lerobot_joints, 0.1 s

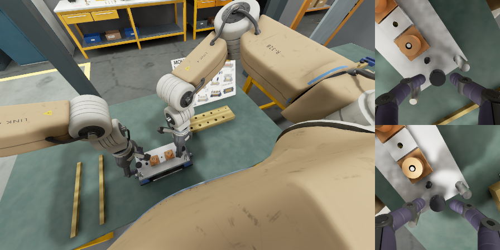R joints 98 13 -117 118 -64 -5 -124, 291 -147 118, -1 0 -100, 72 -70 0, 36, tips 0 -27 146, 0 26 146. L joints 94 -4 -111 93 -69 3 143, 324 43 118, -1 0 -100, -72 70 0, 36, tips 0 27 146, 0 -26 147. Torso joints 615. Base. Head -32 55. Camera 78 -39 633, 48 -31 -82, -53 -85 0
{"right_j1.pos": 98.0, "right_j2.pos": 13.3, "right_j3.pos": -117.3, "right_j4.pos": 118.0, "right_j5.pos": -63.9, "right_j6.pos": -4.7, "right_j7.pos": -124.0, "right_grip.pos": 29, "right_thumb_x.pos": 0.0, "right_thumb_y.pos": -26.6, "right_thumb_z.pos": 145.7, "right_index_x.pos": 0.0, "right_index_y.pos": 25.9, "right_index_z.pos": 146.0, "left_j1.pos": 93.8, "left_j2.pos": -4.4, "left_j3.pos": -111.0, "left_j4.pos": 92.8, "left_j5.pos": -68.5, "left_j6.pos": 2.7, "left_j7.pos": 142.9, "left_grip.pos": 29, "left_thumb_x.pos": 0.0, "left_thumb_y.pos": 26.7, "left_thumb_z.pos": 146.4, "left_index_x.pos": 0.0, "left_index_y.pos": -25.8, "left_index_z.pos": 146.9, "t1.pos": 614.8, "forward.pos": 0.0, "left.pos": 0.0, "turn_left.pos": 0.0, "pan.pos": -32.1, "tilt.pos": 54.9}

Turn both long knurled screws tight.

{"right_j1.pos": 98.0, "right_j2.pos": 13.3, "right_j3.pos": -117.3, "right_j4.pos": 118.0, "right_j5.pos": -63.9, "right_j6.pos": -4.7, "right_j7.pos": -124.0, "right_grip.pos": 29, "right_thumb_x.pos": 0.0, "right_thumb_y.pos": -27.3, "right_thumb_z.pos": 145.6, "right_index_x.pos": 0.0, "right_index_y.pos": 25.6, "right_index_z.pos": 146.1, "left_j1.pos": 93.8, "left_j2.pos": -4.7, "left_j3.pos": -111.0, "left_j4.pos": 93.4, "left_j5.pos": -68.8, "left_j6.pos": 1.9, "left_j7.pos": 143.7, "left_grip.pos": 29, "left_thumb_x.pos": 0.0, "left_thumb_y.pos": 26.2, "left_thumb_z.pos": 146.1, "left_index_x.pos": 0.0, "left_index_y.pos": -25.9, "left_index_z.pos": 146.5, "t1.pos": 614.8, "forward.pos": 0.0, "left.pos": 0.0, "turn_left.pos": 0.0, "pan.pos": -32.1, "tilt.pos": 54.9}
